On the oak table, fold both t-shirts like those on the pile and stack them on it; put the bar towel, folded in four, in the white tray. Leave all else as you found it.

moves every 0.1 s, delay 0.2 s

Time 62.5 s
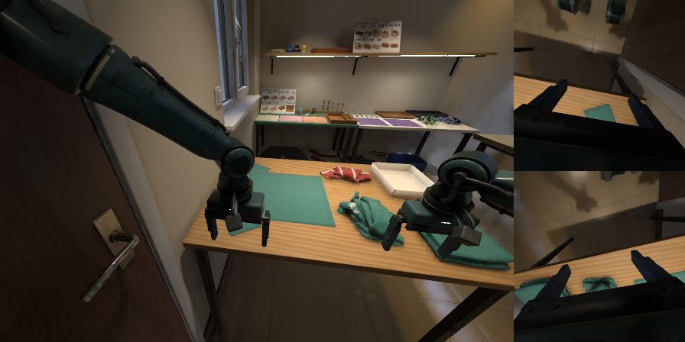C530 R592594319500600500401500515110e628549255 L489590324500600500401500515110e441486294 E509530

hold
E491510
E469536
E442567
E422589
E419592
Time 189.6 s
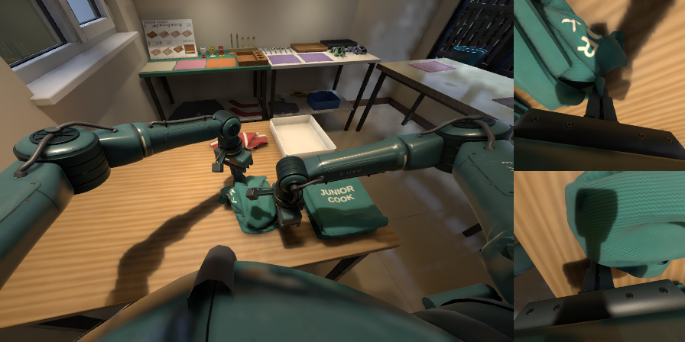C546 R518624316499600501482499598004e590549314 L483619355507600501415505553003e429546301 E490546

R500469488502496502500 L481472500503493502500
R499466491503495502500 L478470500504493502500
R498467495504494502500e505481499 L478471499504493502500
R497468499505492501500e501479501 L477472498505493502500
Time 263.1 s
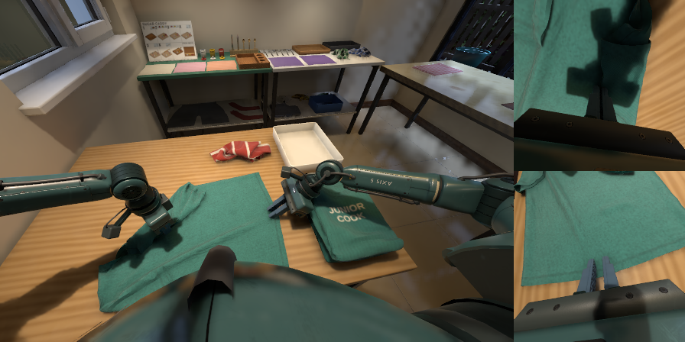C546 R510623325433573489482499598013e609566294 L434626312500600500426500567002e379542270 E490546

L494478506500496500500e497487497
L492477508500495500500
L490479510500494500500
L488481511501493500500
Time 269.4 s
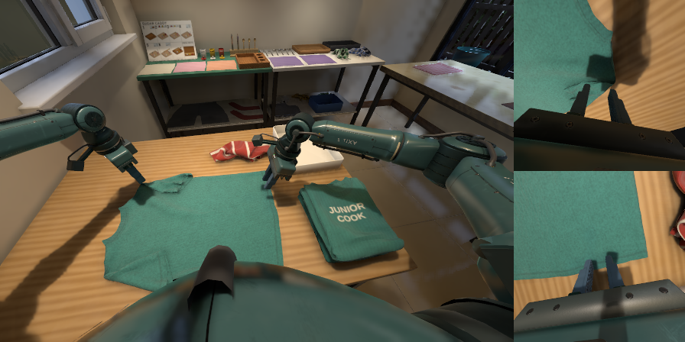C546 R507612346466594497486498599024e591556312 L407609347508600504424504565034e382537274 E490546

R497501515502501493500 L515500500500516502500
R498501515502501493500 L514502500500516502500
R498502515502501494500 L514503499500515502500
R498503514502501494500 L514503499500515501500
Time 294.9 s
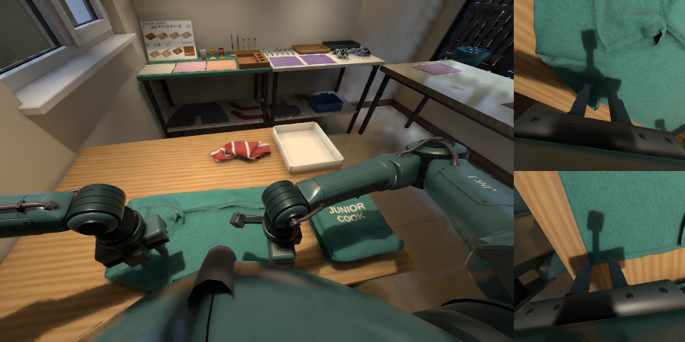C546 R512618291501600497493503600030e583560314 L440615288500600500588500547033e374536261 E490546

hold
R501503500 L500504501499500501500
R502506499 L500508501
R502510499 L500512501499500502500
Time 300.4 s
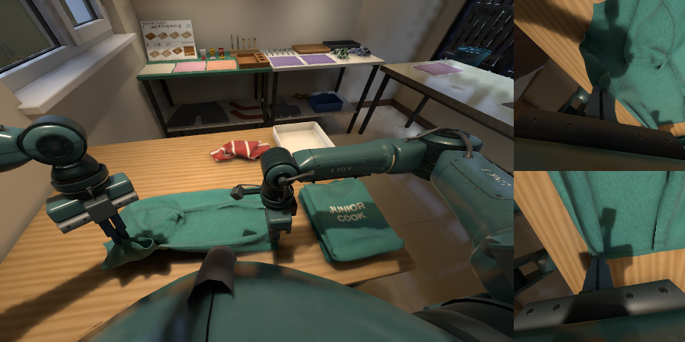C546 R511613304502599487490514599002e585555315 L430592293504597475567515572003e372526256 E490546

R499502514489500498500 L497507537502494504500e512496522
R499504513488500498500 L497511535502494504500
R499505513489500498500 L498514533502494504500
R499506511490500498500 L498518530500494504500
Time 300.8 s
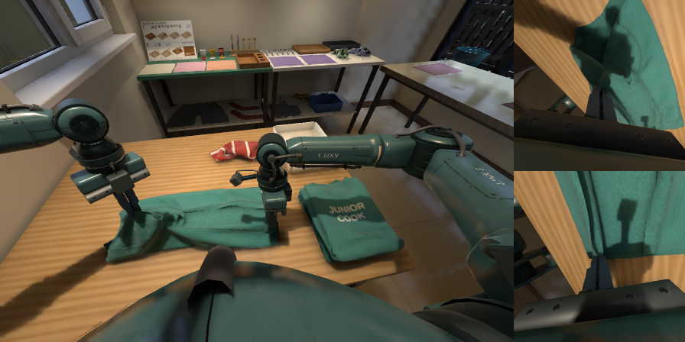C546 R511613311505596471490529595002e582556316 L428594309501598480559515579003e377526264 E490546

R499507510490500498500 L497521528499495504500
R499509510490500498500 L498525525498495503500
R499509509490500498500 L498529522498495503500e517511520
R500510507490500498500 L498531519498496504500
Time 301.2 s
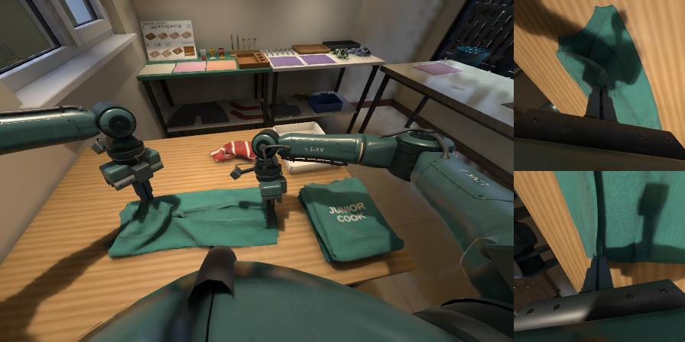C546 R510616316508590456491544589002e577558317 L427603322497598479552519583003e384528275 E490546

R500510507491500499500 L499530515498497504500
R499509505493500499500 L499525510498497503500
R499506503495500499500 L499519506498498502500
R500503501497500499500 L500510503
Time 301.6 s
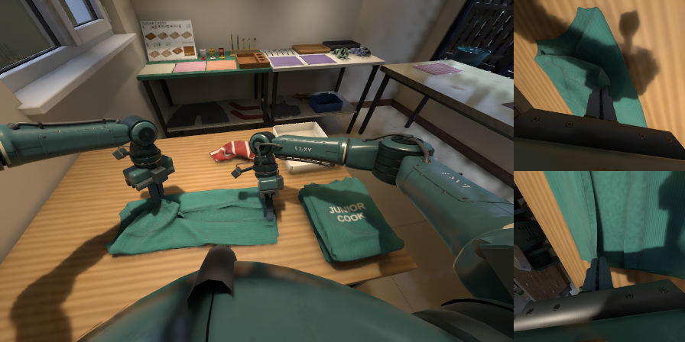C546 R510620319509582444492557582002e571561317 L426616329493597475546525585003e391534283 E490546

hold
L500500500
hold
hold
R500500503
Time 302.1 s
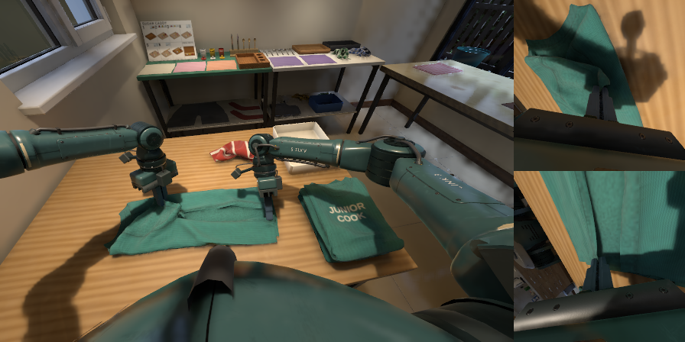C546 R510621320510580441493560580002e568562317 L426619330492596474544527586003e394538286 E490546

R500500506 L500500500
R499500509 L500501500
R499501511 L500502501
R499501511 L500502501
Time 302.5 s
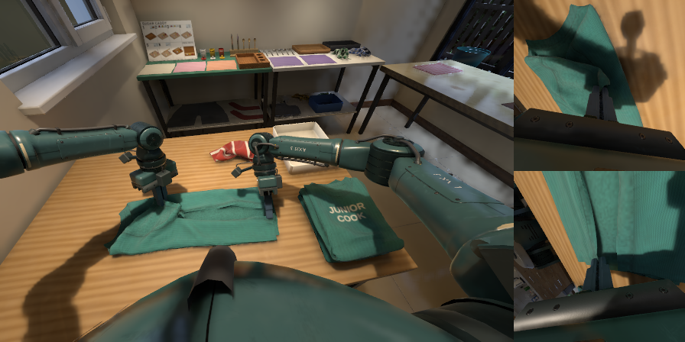C546 R510621321510580441493560580002e568562318 L426619330492596474544527586003e394538286 E490546

R499500511 L500502501
R500500509
R500500507 L500501500
hold
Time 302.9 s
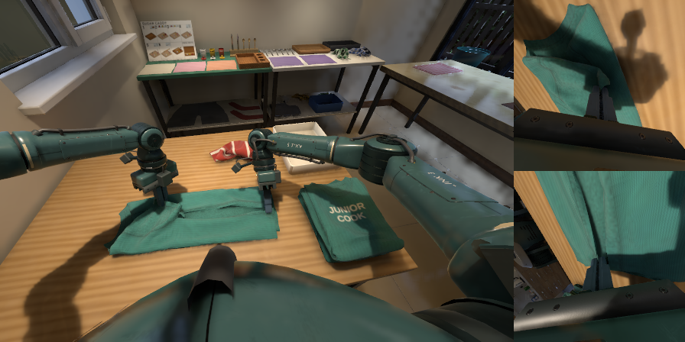C546 R509622326510580441493560580002e564562318 L426620331492596474544527585003e395538286 E490546

R500500501
hold
hold
R500500500500500500510 L500500500500500500510
R500500500500500500506 L500500500500500500505
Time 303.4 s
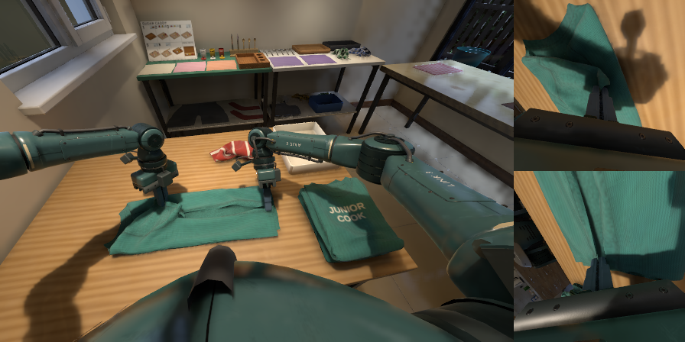C546 R509622328510580441493560580002e563562318 L426620331492596474544527585003e395538286 E490546

hold
hold
hold
hold
hold
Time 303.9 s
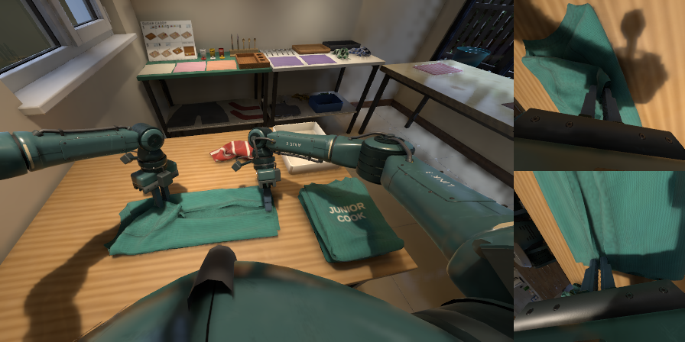C546 R509622328510580441493560580006e563562318 L426620331492596474544527585013e395538286 E490546

hold
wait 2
R500500500500500500513 L500500500500500500514
hold
hold
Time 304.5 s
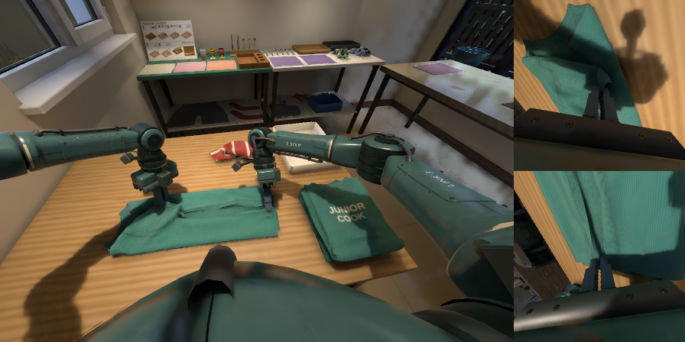C546 R509622328510580441493560580006e563562318 L426620331492596474544527585006e395538286 E490546

hold
R500500500500500500507 L500500500500500500506
hold
hold
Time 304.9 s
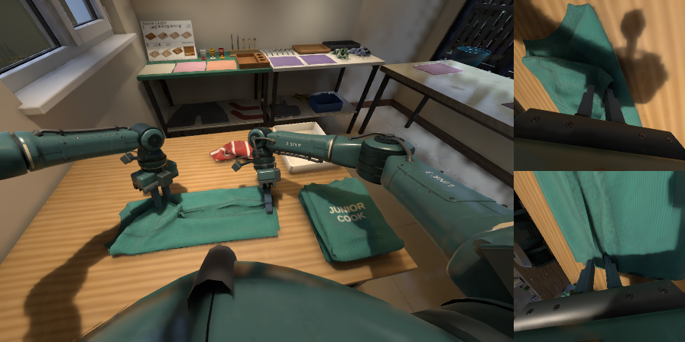C546 R509622328510580441493560580019e563562318 L426620331492596474544527585020e395538286 E490546

hold
R500500500
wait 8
R499490507 L500489503500500500503
R498480513500500500504 L501479506500500500505
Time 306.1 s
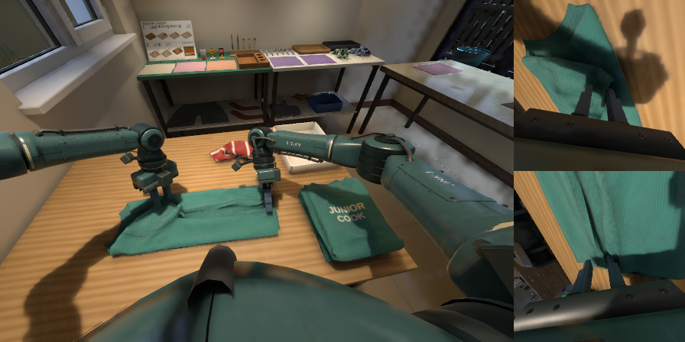C546 R509621328510580441493560580026e563561318 L426620331492596474544527585026e395538286 E490546

R497477514502503500500 L503476507500501500500e503487502
R497480510504506499500 L506479506501504499500e504487503
R498486504506509498500 L510485506501506498500
R500492498507512497500 L513492505501508498500
